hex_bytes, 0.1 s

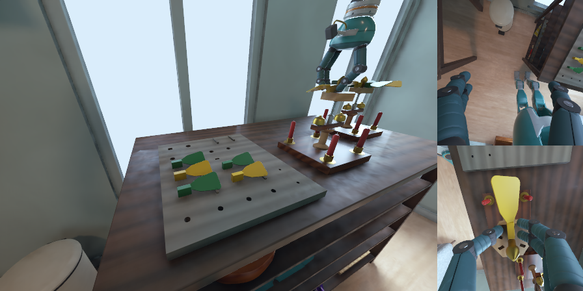R 330 19 453, -4 100 4, -35 -5 94, 23, tips 0 -21 146, 12 19 147, -12 19 146. L -409 -107 67, 0 100 0, 82 0 57, 126, tips 0 75 145, 12 -74 147, -12 -74 147. Base. Head -35 25. Camera 251, 0 42 91, 100 0 0

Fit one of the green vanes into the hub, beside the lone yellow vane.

82B808774800800800C99800800800800800800800800800800800800800800800000800800800800800800800800800800800800800800
